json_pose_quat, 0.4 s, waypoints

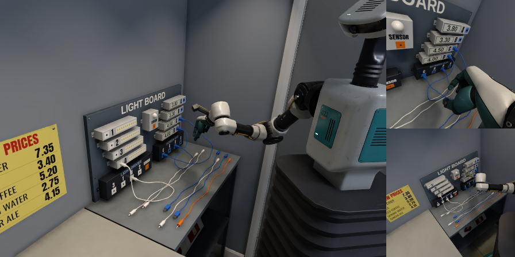R 365 -476 214, 32 -11 -94, -2 -99 11, 11, tips 15 28 124, 15 65 126, 7 44 75, -10 40 66, -22 39 60. Base. Camera 582 609 701, -17 -91 -38, -99 16 6
{"arm": {"position": [0.365, -0.476, 0.214], "rotation": [0.057, 0.985, 0.000, 0.160], "gripper": 0.011, "thumb": [0.015, 0.028, 0.124], "index": [0.015, 0.065, 0.126], "middle": [0.007, 0.044, 0.075], "ring": [-0.010, 0.040, 0.066], "little": [-0.022, 0.039, 0.060]}, "base": [0.000, 0.000, 0.000]}

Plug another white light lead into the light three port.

{"arm": {"position": [0.364, -0.476, 0.214], "thumb": [0.016, 0.028, 0.124], "index": [0.015, 0.065, 0.125], "middle": [0.007, 0.043, 0.075], "little": [-0.021, 0.039, 0.060]}, "base": [-0.019, -0.019, 0.206]}
